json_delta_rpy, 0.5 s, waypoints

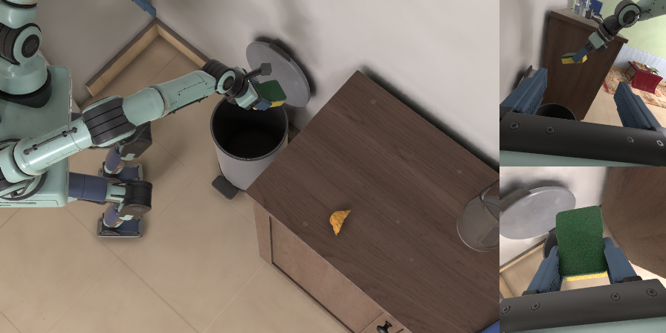R 516 53 690, 43 18 -89, 41 -91 2, 55. L 288 307 779, 68 -73 -7, -72 -68 14, 94. Camera 513 -704 2263, -2 34 -94, 100 -6 -4

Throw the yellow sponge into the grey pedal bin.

{"right": {"position": {"x": -23.4, "y": 26.5, "z": -144.0}, "rotation": {"roll": -0.1, "pitch": 1.6, "yaw": 5.3}, "grip": 0.57}, "left": {"position": {"x": 0.0, "y": 0.0, "z": 0.1}}}
